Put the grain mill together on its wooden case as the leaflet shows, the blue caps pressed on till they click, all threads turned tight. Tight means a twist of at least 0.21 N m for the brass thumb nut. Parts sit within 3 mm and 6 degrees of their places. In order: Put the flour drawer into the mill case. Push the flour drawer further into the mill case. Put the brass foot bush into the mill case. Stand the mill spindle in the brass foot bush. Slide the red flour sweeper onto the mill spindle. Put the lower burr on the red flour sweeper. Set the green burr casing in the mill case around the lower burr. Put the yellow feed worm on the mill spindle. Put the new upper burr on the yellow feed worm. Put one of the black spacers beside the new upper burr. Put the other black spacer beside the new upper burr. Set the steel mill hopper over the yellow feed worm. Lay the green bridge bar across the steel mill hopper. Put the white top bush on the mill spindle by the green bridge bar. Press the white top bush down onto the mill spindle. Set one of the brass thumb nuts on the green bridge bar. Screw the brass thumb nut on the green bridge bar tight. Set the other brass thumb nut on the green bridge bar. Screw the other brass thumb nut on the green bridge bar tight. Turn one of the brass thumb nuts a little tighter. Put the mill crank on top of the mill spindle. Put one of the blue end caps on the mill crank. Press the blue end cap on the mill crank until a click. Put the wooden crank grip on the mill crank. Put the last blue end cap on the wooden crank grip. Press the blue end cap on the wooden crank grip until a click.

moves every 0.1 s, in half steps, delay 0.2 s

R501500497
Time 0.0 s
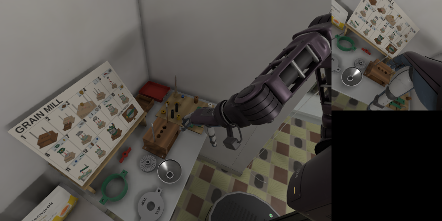C548 R520600313500600500419500559080t513490603i518589604m503590605r489590602l476588586e593540340

hold
Ri501500500r500491501l500498501
Rm501500500r500464495l502480506
Ri502500500m502500500r502446473l505455497
Rr502456456l506448473
Rl503467461
Rl502489470
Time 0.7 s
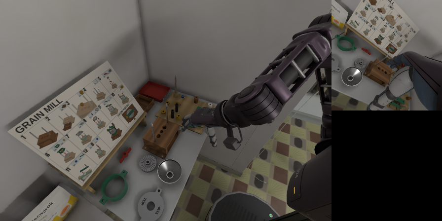C548 R520600313500600500419500559080t513490603i519589604m504590605r489554596l478566591e593540340

Rl500500486
Rr500501496l501500495
R500496500l500501497
R499488498r500501497l500500499e500488500
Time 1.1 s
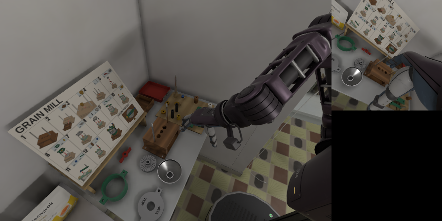C548 R520600313500600500419500559080t513489603i520589604m505590605r491533559l482532553e593540340

R499476498l500500499e500476500
R501464497e499462498
R501454497e500456500
R501444497e503452501
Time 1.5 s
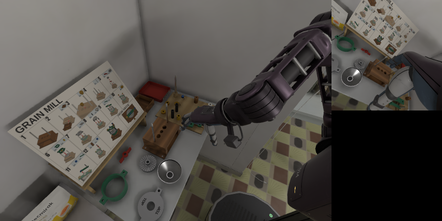C548 R520598313500600500419500559080t513489603i520589604m505590605r491534556l482532550e593538340

R499446498e503454501
R500450500e501456502
R500454500e500456500
R499458498e500456500
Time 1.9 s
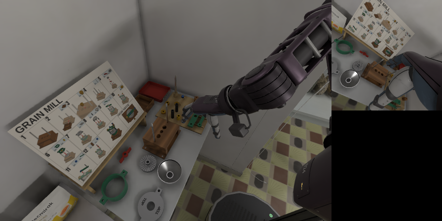C548 R520589313500600500419500559080t513489603i520589604m505590605r491534556l482532550e594529340

R501458497e499456498
R501454497e500454500
R501454497e500454500
R499454498e500454500
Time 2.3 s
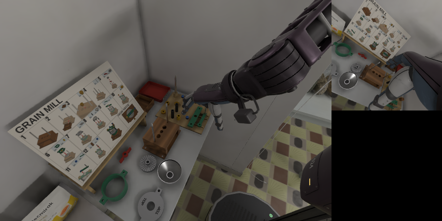C548 R520579313500600500419500559080t513489603i520589604m505590605r491534556l482532550e594521340

R499456498e500454500
R499454498e500454500
R501456497e500456500
R501456497e500456500
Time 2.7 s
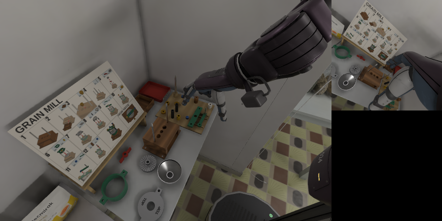C548 R520571313500600500419500559080t513489603i520589604m505590605r491534556l482532550e594512340

R501456497e500456500
R499456498e500456500
R499456498e500456500
R499458498e498456501
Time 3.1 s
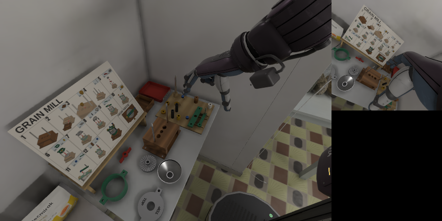C548 R520561313500600500419500559080t513489603i520589604m505590605r491534556l482532550e594503340

R501466497e498456501
R501478497e497466499
hold
hold
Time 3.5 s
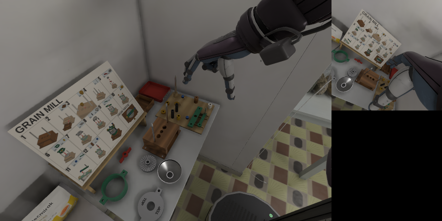C548 R520553313500600500419500559080t513489603i520589604m505590605r491534556l482532550e593494340

R500498500
hold
hold
hold
